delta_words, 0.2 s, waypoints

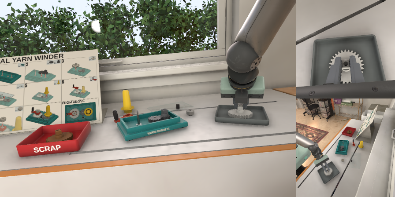R 288 199 602, 28 74 61, 91 0 -41, 15. Camera 242, -2 24 97, 100 9 0

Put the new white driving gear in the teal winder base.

R up 17 ccw 1 close 15
